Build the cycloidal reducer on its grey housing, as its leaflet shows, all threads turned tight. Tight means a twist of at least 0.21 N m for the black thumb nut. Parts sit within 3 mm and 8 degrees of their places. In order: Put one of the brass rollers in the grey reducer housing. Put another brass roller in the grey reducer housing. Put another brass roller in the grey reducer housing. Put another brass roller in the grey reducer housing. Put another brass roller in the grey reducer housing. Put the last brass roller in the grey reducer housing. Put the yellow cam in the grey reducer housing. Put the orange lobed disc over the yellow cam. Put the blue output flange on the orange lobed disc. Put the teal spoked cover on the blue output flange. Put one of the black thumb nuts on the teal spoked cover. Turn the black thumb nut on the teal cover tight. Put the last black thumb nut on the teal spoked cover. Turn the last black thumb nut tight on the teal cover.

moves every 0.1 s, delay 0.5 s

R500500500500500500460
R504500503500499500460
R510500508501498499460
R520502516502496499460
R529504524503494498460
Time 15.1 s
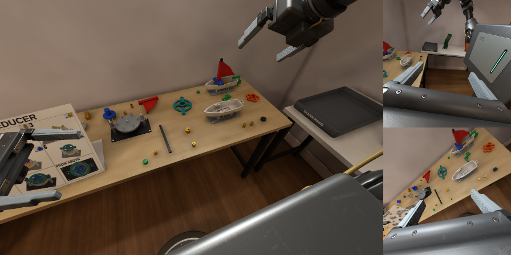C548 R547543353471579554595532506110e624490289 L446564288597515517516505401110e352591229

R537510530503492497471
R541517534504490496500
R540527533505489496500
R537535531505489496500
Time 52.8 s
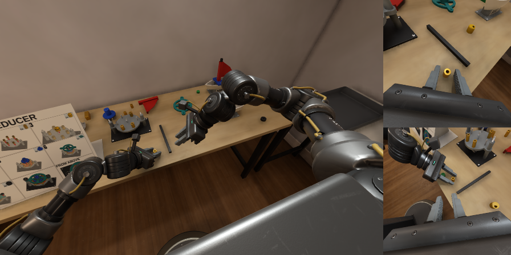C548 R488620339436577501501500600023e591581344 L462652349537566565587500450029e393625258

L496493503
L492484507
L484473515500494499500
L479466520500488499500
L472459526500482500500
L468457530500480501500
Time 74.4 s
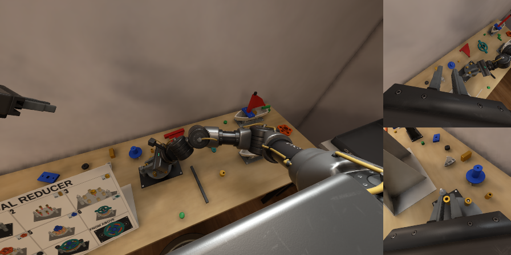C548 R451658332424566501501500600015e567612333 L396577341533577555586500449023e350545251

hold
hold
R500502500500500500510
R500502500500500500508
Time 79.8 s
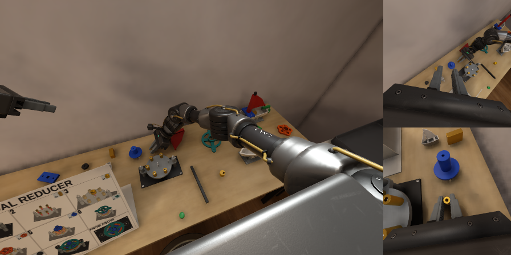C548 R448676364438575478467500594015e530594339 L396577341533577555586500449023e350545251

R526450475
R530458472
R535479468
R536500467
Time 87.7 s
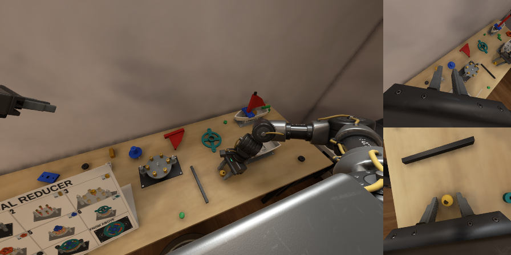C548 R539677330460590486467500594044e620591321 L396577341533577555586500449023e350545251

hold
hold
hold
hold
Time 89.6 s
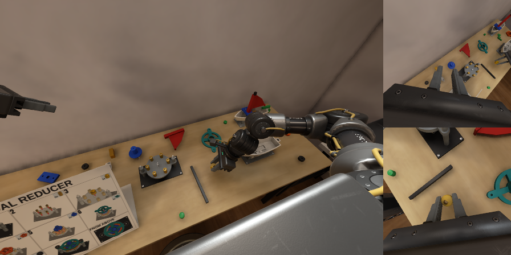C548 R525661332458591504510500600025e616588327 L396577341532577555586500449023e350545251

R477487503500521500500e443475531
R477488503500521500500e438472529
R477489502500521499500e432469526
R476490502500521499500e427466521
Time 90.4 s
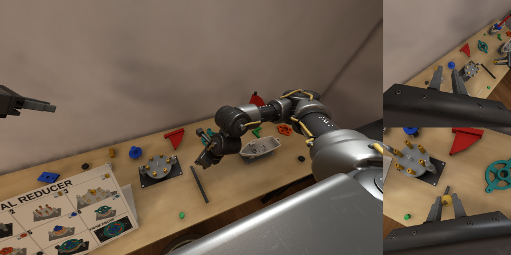C548 R509649335466590526561500580025e586581345 L396577341532577555586500449023e350545251

R476497501500521500500e440471492
R476498501500521500500e443473487
R475499501500522500500e446477485
R475500501499521500500e452479483
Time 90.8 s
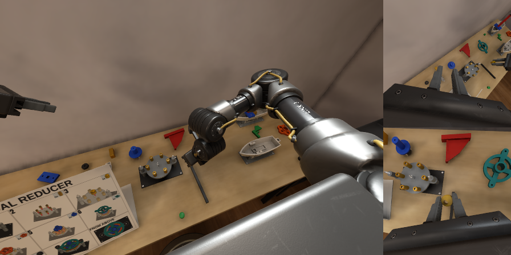C548 R500646336474590534580500560025e559568352 L396577341532577555586500449023e350545251

R475500501499521500500e455483481
R476502501500521500500e458485479
R476501501500521500500e462487479
R476502500500521500500e463489477
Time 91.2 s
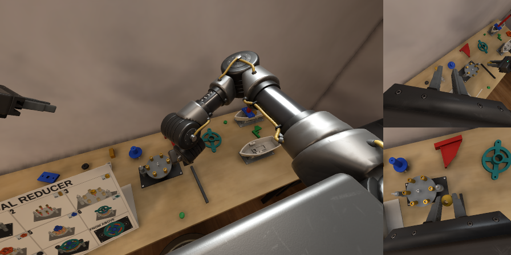C548 R490645337485590540594500535025e535556350 L396577341532577555586500449023e350545251

R476503500500521500500e466491477
R476505500500521500500e467496476
R477507500500520500500e471505478
R480511499500518501500e476512481
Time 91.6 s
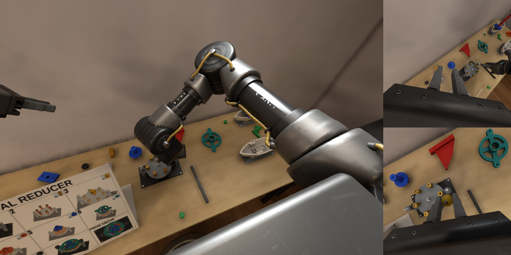C548 R481645337497591542600500507025e518549343 L396577341533577555586500449023e351545251

R485514499500515501500e483518486
R492515500500509501500e489516490
R497512500500504500500e495512496
R500508500
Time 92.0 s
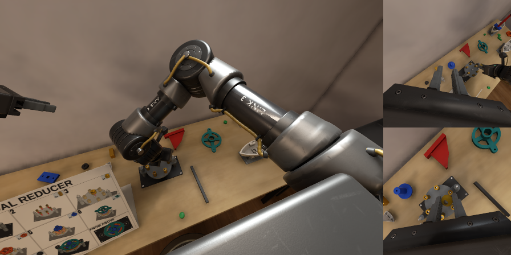C548 R472647338509590542598499479025e504546335 L396577341533577555586500449023e351545251

R501504500
R501503500
hold
hold
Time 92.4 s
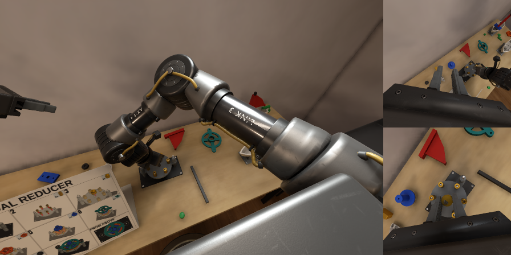C548 R465651338517591539592500460025e497551329 L396577341533577555586500449023e351545251

hold
R501502500500501500500
R502505501500502501500
R501508500
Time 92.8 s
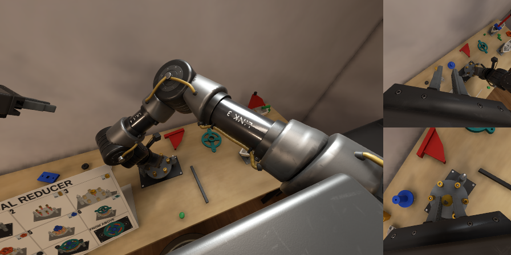C548 R465654338517591539591500459025e496553328 L396577341533577555586500449023e350545251

R500508500
R500507499
R500506500
R500504500
R500503500
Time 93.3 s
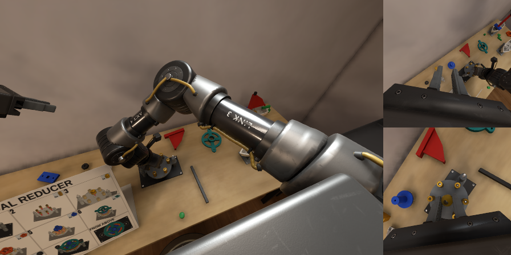C548 R465655338518591538591500458025e497555329 L396577341533577555586500449023e351545251

R500502500
R501502501
R501502501
R501503501
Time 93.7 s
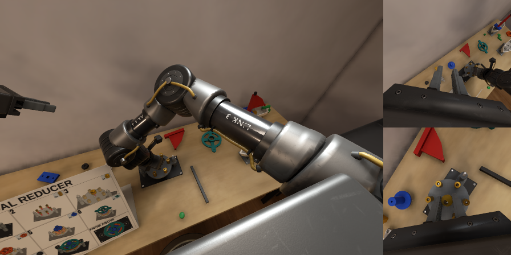C548 R465657338517591538591501458025e496556328 L396577341533577555586500449023e351545251

hold
hold
hold
R500504500500502500500
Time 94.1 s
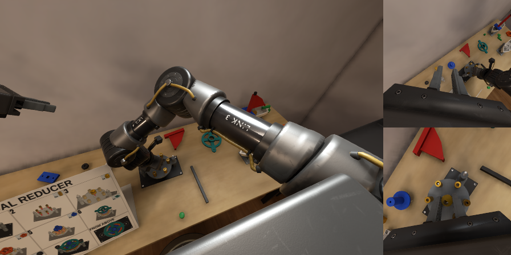C548 R465658338517591538591501458025e496557328 L396577341533577555586500449023e350545251

R500509500501503500500
R500511500
R500510500
R500507500
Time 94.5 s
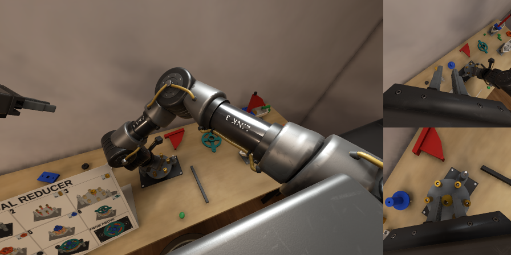C548 R465659338517591538591501458025e496558329 L396577341533577555586500449023e351545251

R500505500
hold
hold
hold
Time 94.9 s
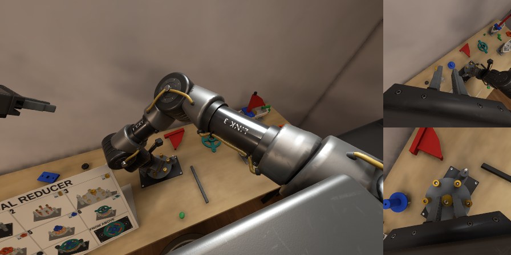C548 R465662338518590538589501455025e496560328 L396577341533577555586500449023e351545251

R500504500500500501510
R500504500500500501508
hold
hold
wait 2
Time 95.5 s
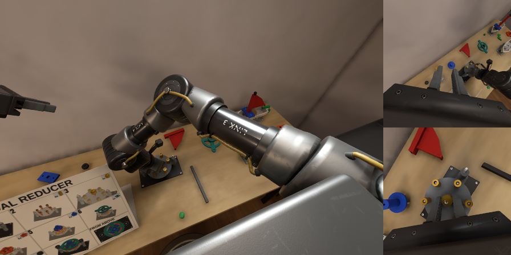C548 R465663338519590539589501455025e495561327 L396577342533577555586500449023e350545252

hold
R500500500
hold
hold
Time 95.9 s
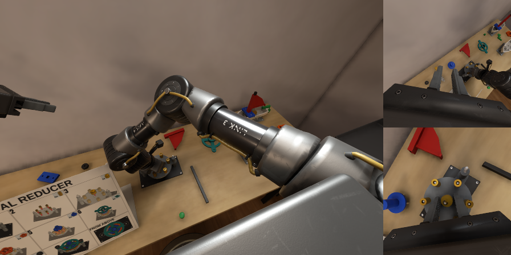C549 R465664338518590539589501455033e495562327 L396577341533577555586500449023e351545251

R500492500500500500520
R501482500
R504469501500501500500
R510461503501502499500e506467507 Le500500500
R522457509502504499500e510454508
R535459513503505498500e516454511
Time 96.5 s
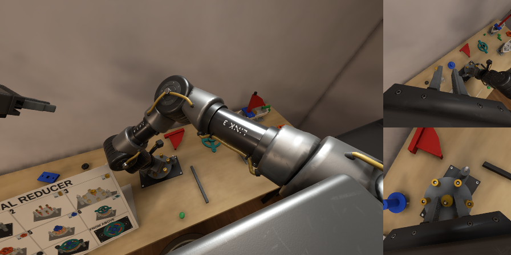C548 R465664338518590539589502455033e495562327 L396577341533577555586500449023e351545251

R547467517503505498500e522456513
R553476519503505497500e527464515
R557485521503506497500
R558490521503506497500
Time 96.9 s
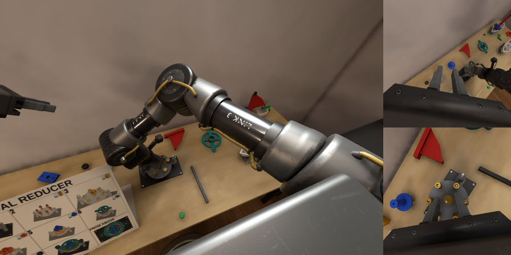C548 R467654338518590539589502454042e497554329 L396577341533577555586500449023e351545251

R559494522503506498500
R559496521502505498500
R559497521503506498500e538494518
R559498521503505497500e538494516
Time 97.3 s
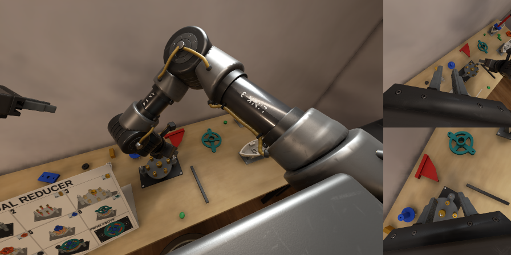C548 R485640345524588542586502448053e508535336 L396578341533577555586500449023e350545251

R559499521503505497500e538496514
R558499521503505497500
R559499521503506497500
R559499521503506497500
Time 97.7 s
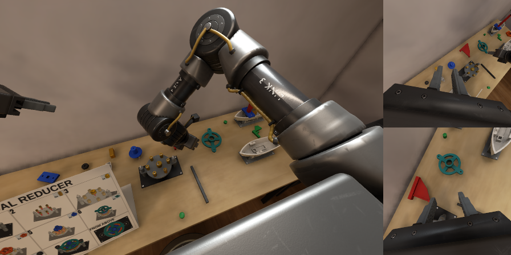C548 R505638352528586543582501443053e520533342 L396577341533577555586500449023e351545251

R559500521503506497500
R558499521503505497500e545498506
R559499521503505497500
R558498521503505497500e552502502
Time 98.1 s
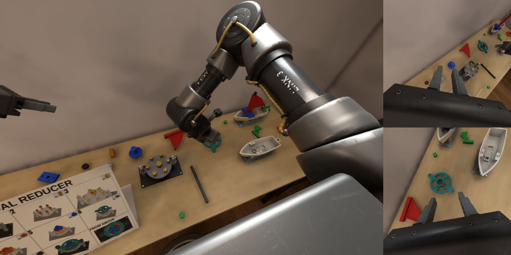C548 R527637359534583544578501437053e535532347 L396578341533577555586500449023e351545251

R558499520502506497500e559506500
R559500520502506497500e560510497
R559501521503505497500e559511494
R559502521503505497500e556512491
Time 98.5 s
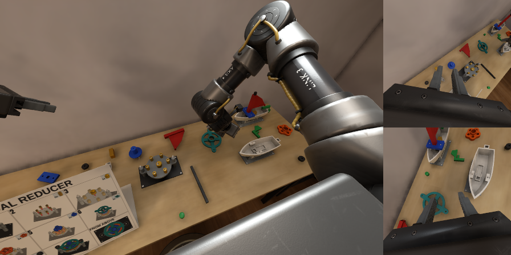C548 R550637367541580544573501432053e552532351 L396577341533577555586500449023e350545251

R558504520503505497500e551514489
R557507520503505497500e551518486
R556511520503505497500e550526484
R556514520503505497500e549533482
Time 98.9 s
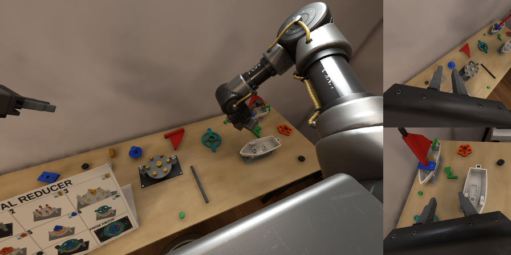C548 R572636375547577543568500427053e574533350 L396577341533577555586500449023e351545251

R555518519503505497500e544535480
R555521519502505497500e539536481
R553525519502505497500e530536482
R551527518503505497500e521535484
